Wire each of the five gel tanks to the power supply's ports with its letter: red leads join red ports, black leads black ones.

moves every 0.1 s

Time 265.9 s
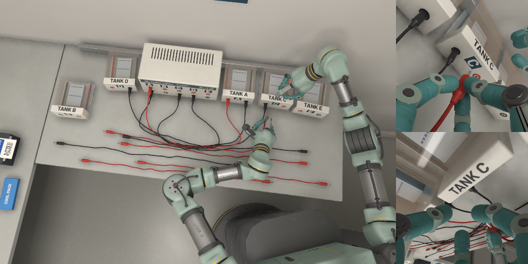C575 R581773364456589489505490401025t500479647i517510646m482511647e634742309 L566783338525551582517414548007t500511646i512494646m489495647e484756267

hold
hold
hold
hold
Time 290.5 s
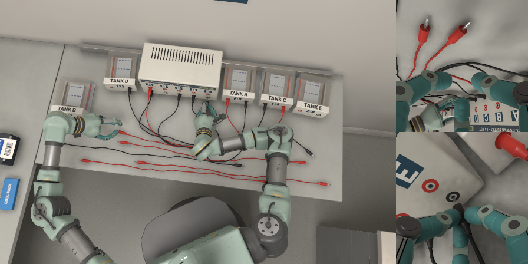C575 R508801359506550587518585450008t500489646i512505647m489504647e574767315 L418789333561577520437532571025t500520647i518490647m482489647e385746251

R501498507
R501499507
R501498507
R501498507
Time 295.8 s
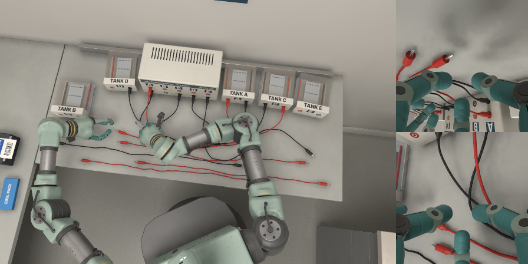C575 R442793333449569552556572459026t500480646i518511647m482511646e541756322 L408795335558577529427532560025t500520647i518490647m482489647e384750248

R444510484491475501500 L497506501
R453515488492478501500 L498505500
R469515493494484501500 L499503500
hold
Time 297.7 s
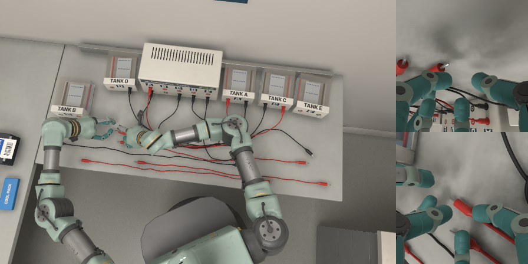C575 R426800329438572532564569467026t500480646i518511647m482511646e532757320 L409799337557576529427532560025t500520647i518490647m482489647e386752250

R492511504 L512510504
R493509503 L507509501501500501500
R495507502 L503508500
R496506502t500504500i496498500m503499500 L502506499
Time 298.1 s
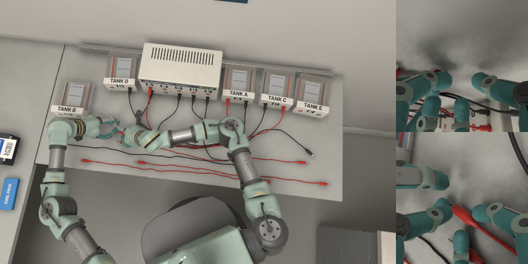C575 R423804331438572532564569467025t500480646i518511647m482509646e530758319 L412803338557577530426532560025t500520647i518490647m482489647e388754251

R497506502i496497500m504500501 L501504499
R499506501t500504500i496497500m503501501
R500505500t500504500i495497500m503501501
R501504499t500504500i495497500m503501501
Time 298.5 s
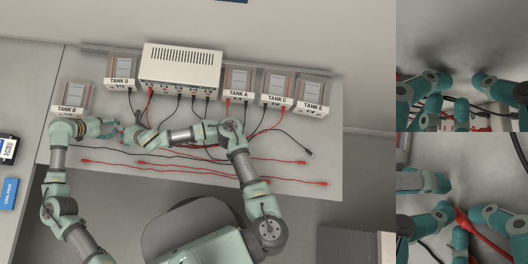C575 R422805332438572531564569467014t500485646i514508647m487505646e529759319 L412804338557577530426531560025t500520647i517490646m482489647e388755251

Rt500504500i500500499m499503501
Rt500504500i501501499
Rt500500499i497500499m502501500
Rt500504498i490496496m508498497 Li502499501
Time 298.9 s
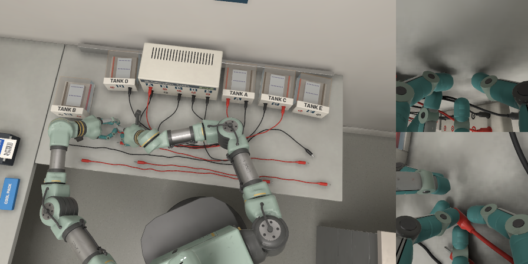C575 R422806332438572532564570467012t500488647i514507646m487505646e529759318 L412804338557577530426531560024t500520647i517490646m482489647e388755251

Rt500508496i484492493m513495494
Rt500511494i483492491m516493491 L502499499
Rt500510495 Li503499501
hold
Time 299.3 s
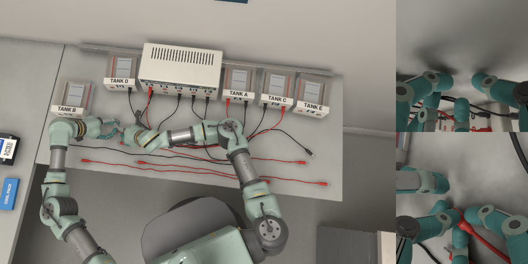C575 R422806331438572532564570467008t500489645i512505646m488504646e529760318 L412804338557577530426531560024t500520647i516490646m482489647e388755251

R502498498500501500500 L501499499
R507486497501505501500 L499496500i504498501
R514473496502509501500 L496492500
R522462498504515502500t500507497i487494493m514496493 L494487499i502499501
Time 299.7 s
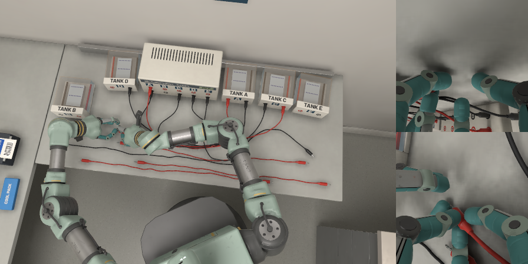C575 R424804331439571534563570465007t500490645i511505646m488504646e530759319 L411804338557577530426532560026t500520647i519489647m482489647e388755251

R528457501506519503500t500504498i489495494m512497494 L492484496
R533460506507523504500 L492482492i499501500
R537464511508524504500t500506497i487494493m514496493 L492482488i498501499
R540469514508525504500t500507496i486494492m515495492 L493483485
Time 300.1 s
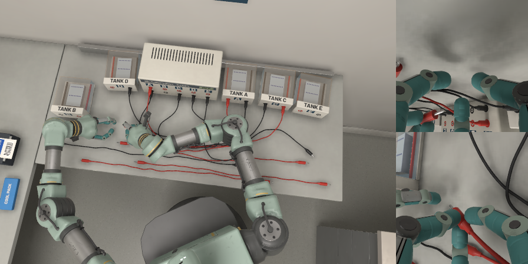C575 R433792333446567551552574458008t500490645i511505646m488504646e532756320 L409800337557577530426531560026t500520647i519489647m482489647e386752249

R542473517508525504500t500508496i484493492m517495491e511504501 L495485483
R544478518508525504500i484493491 L496486481e486494486
R546482518508525504500 L498487480e486494484
R547485519508525504500 L498488479
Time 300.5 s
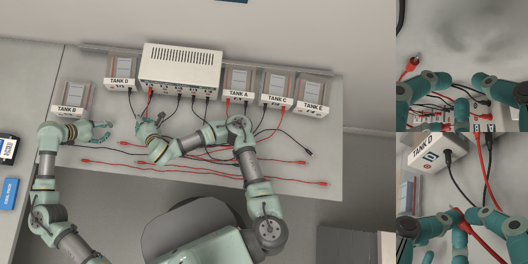C575 R445785339458560568537580452007t500490645i511506646m488504646e536758321 L407796332557577530426531560025t500520647i518490646m482489647e381751244

R548487519508525504500 L498488478
R548491520508525504500 L499489478
R547494520508525504500 L499489478
R548498520508525504500 L499489478
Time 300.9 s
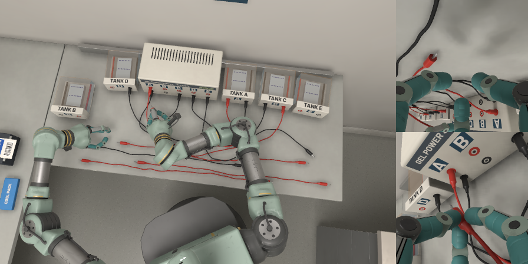C575 R458782345473554580523584451007t500490645i511506646m488504646e540762320 L406793326557577530426531560025t500520647i518490646m482489647e377750237

R547503520508525503500t500504498i489495494m514498493 L499489478
R544511521507525503500 L499490480
R539519523507525503500 L500491481
R529526524507523503500i488495494 L500492484
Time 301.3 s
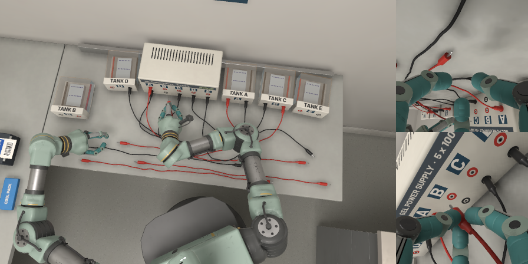C575 R473784353495546589506589454008t500490645i512506646m488505646e543770316 L406790320557577530426531560025t500520647i518490646m482489647e373749231

R520529524506519503500 L500493486
R511522517505512502500t500504498
R506513510 L501496494
hold
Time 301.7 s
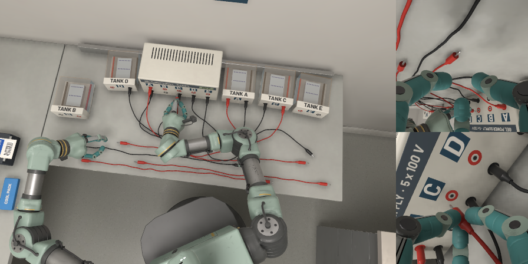C575 R478791359509541591496591459008t500490645i512506646m488505646e543774314 L405789316557577530426531560025t500520647i518490646m482489647e372748228

R502501501
hold
hold
R501498502498505500500
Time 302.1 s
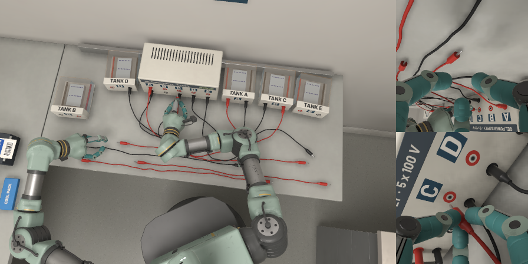C575 R479792359509540591496591460008t500490645i512506646m488505646e543774314 L405789316557577530426531560025t500520647i518490646m482489647e372748228

R500497504496509500500
R499497505494513500500
R499497505494513501500e473504493
R500498505495510501500
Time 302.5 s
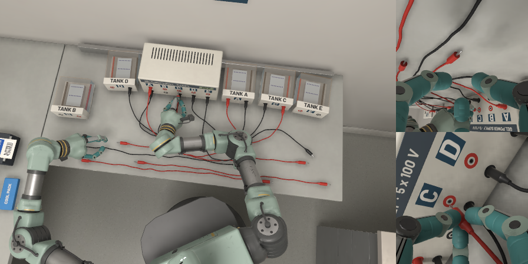C575 R478792361519545587491589456008t500490645i512506646m488505646e537776312 L405789316557577530426531560025t500520647i518490646m482489647e372748228

R502498506
R502498507
R503498507500501500500
R503498507t500503499m515498493
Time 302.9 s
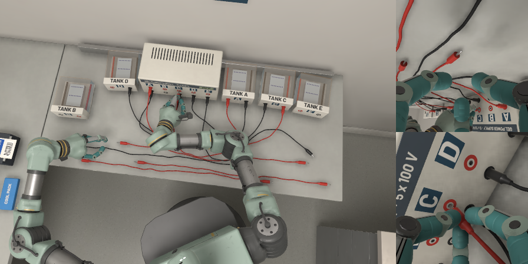C575 R479792363523547585488588454008t500490645i512506646m488505646e535775312 L405789316557577530426531560025t500520647i518490646m482489647e372748228

R502499507
R503498507t500504498i487495493
R503498508t500505497i485494492m516497491
Ri483493491m518495490
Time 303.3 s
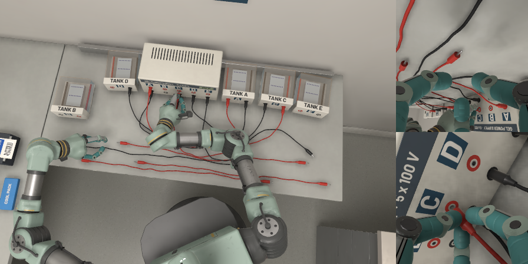C575 R479792364523547585489588454007t500492644i512506647m489506646e535773313 L405789316557577530426531560025t500520647i518490646m482489647e372748228

Rt500504498i482493490
hold
hold
R502499502
Ri482494491
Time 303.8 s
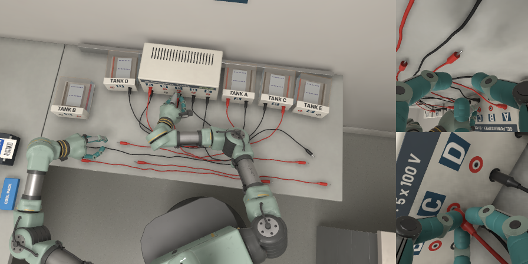C575 R479792365523547585489588454007t500492644i512506646m489506646e535773313 L405789316557577530426531560025t500520647i518490646m482489647e372748228

Rm517493491
Rt500503499i486496493m513495493
Rt500501500i495498498m505498498
R503499501t500499500i501500500m500501500
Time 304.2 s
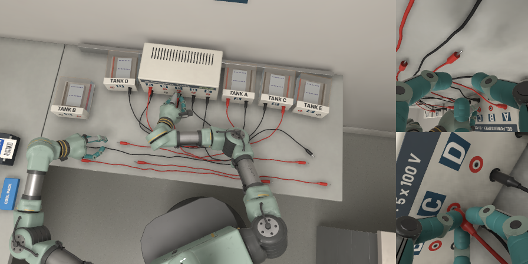C575 R479792365523547585489588454008t500492644i512506647m489507646e535773313 L405789316557577530426531560025t500520647i518490646m482489647e372748228

R503499500t500498500i502501500m498501500
R502499498t500496500i502501500m498501500
R502498493502496500500
R501497488503492499500t500496502i499501499 L501498499
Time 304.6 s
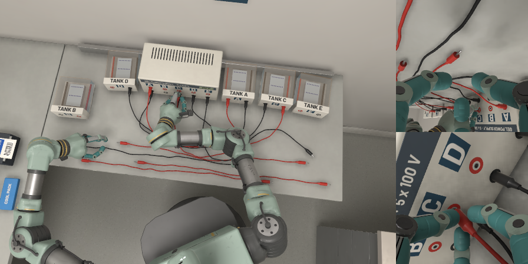C575 R479792365522546586489589455013t500488644i515507647m486508646e535773313 L405789316557577530426531560025t500520647i518490646m482489647e372748228

R502497485505488499500t500503499i490496495m508495496
R502498485505487499500t500512495i481490489m517490490
R502498489504490499500t500520489i473485481m526485481
R501498493
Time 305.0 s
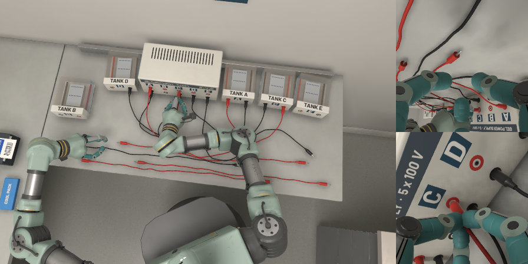C575 R479791362513542590495591458000t500494643i507503643m492504644e541773315 L405789316557577530426531560025t500520647i518490646m482489647e372748228

R500498496t500515491i477488483m523488483
R500499498i480489484m519489485
R501499500i479488483m520489484
R502499502t500501499i494497497m505498498
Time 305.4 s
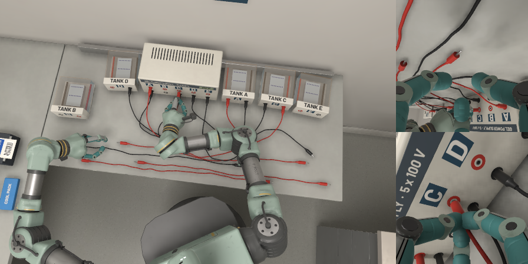C575 R479791362511541590497591459000t500494643i505503643m494503642e542772315 L405789316557577530426531560025t500520647i518490646m482489647e372748228

R503499505t500512493i482490487m518490488
R504498507t500515490i478488482m521488483
R504498509t500517489i476487480m523488481
R505498510t500519487i473485477m525486478
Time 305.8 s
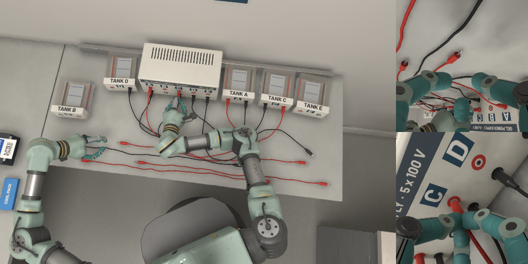C575 R479791362510542590497591459000t500494643i505503643m495503642e543771315 L405788316557577530426531560025t500520647i518490646m482489647e372748228

R505499511t500521485i471483473m528484474
R505499512
hold
Rm527484475
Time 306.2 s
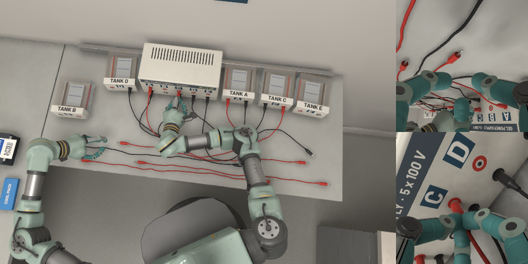C575 R479791362510542590497591458000t500495642i505503643m495503642e543771316 L405788316557577530426531560025t500520647i518490646m482489647e372748228

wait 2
R505498510
R506497511
R505498511
hold
R505500511
R506500511
hold
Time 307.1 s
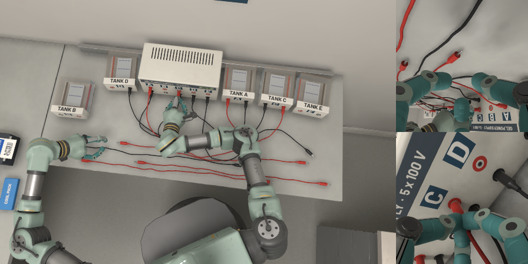C575 R479791363510542590497591458000t500495642i505503643m495503642e543770316 L405788316557577530426531560025t500520647i518490646m482489647e372748228

R507499511
R506498511501501500500i472484474
R504498508t500518487i474485477m525485479
Rt500515491i478487483m521487484
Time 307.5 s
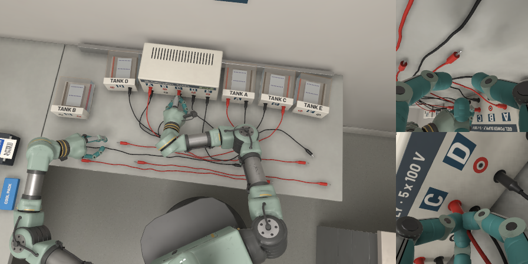C575 R479791364510542590497591458000t500495642i505503643m495503642e544770316 L405789316557577530426531560025t500520647i518490646m482489647e372748228

Rt500513492i480488485m519489486
R504498507t500514491i479488483m519488485
Ri478487482m520488484
Rt500515490i477487481m521487483
Rt500516489i476486480m522487482
R504498506
R502498502t500509494i484491488m515491489
R501498497500500500500t500496500i499500498m500499499
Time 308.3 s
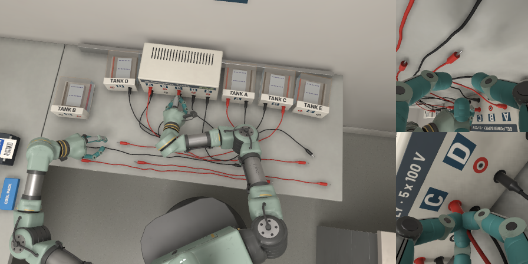C575 R479791364511542590497591459000t500494643i506503643m495504642e543770316 L405789316557577530426531560025t500520647i518490646m482489647e372748228

R500498493t500486504i511506503m489506504
R500495489499500501500t500487504i513508504m486507505e497503498 L502498499
R499486486496499502500i513508504m486508505 L504497497504504504500
R498475487492497504500i506504502m494504502 L507496495508508508500
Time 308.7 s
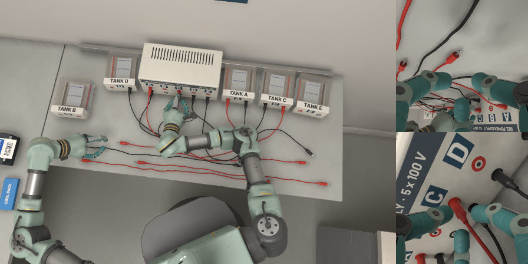C575 R479791362510543590496590458023t500481646i517510646m483510647e543772315 L406789316557577530427531560025t500520647i518490646m482489647e372748228

R495469488486496506500i501501500m499501500 L510495494512512511500
R492468490482494508500i499499500 L512495493513514513500
R487470491479493509500 L513495492514515513500
R483473491478493510500 L515495492514516513500
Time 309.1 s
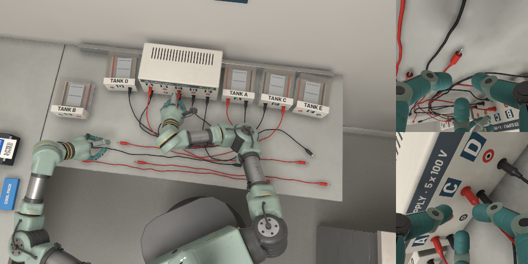C575 R477782358502557582493582443026t500480647i518511647m481511647e542769316 L408788315551580532432514572025t500520647i518490646m482489647e371749226

R479477489478493510500 L516494491514516513500
R477482488478493510500m501500500 L516494491514516513500
R475486487478492510500 L516494491514515513500
R474491487478492510500 L516494491514515513500
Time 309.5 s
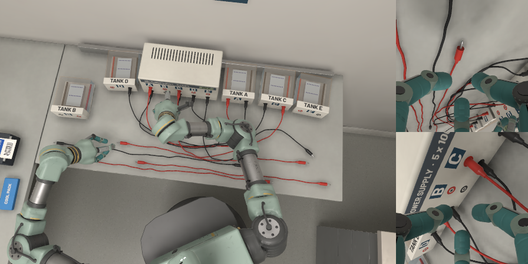C575 R469777355490574567491566425026t500480647i518510647m482511647e538764319 L412787312546581536445494583025t500520647i518490646m482489647e370750223

R473494487478492510500 L517494491514515513500
R473498487478492510500 L517493491514515513500
R473502487478492510500 L516494491514515513500
R475506488477493511500 L515494491514515513500
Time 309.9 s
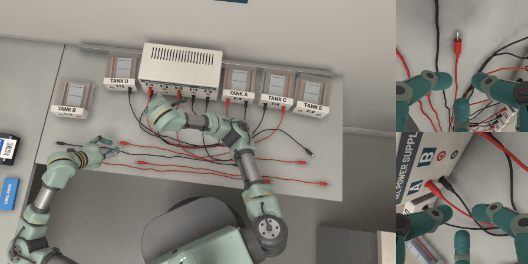C575 R459777350477587544492543410025t500480647i518510647m482511647e534761319 L417785310540582542463473589025t500520647i518490646m482489647e369751221

R477510489477493511500 L514495492514516513500
R479513490477493511500 L513495493514516513500e499503495
R483514492478492510500 L512495493514516513500
R486513494479493510500 L510496494514514513500
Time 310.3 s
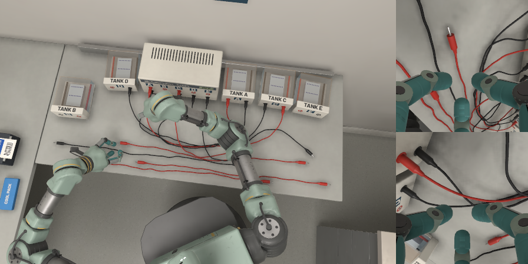C575 R452782347465592520496520402025t500480647i518510647m482511647e531763317 L421784308536580547482456588025t500520647i518490646m482489647e369752219

R491509496485495507500 L508497495510511509500
R496504498491497505500
hold
L502498499501501501500
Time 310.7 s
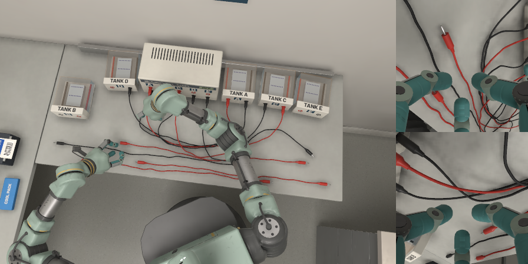C575 R450784346460591509499509400025t500480647i518510647m482511647e530765316 L422784307535579550492449586025t500520647i518490646m482489647e369752217

hold
hold
L501499500
B499501496
B498504488
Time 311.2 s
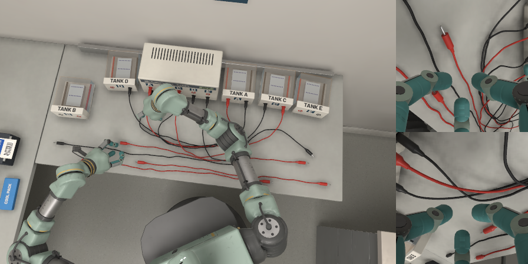C575 R451784346460591509499509400025t500480647i518510647m482511647e531765316 L422784307534579550492449586025t500520647i518490646m482489647e369752218

B497507479
R501498498 B495510470
B493512462
B492514454
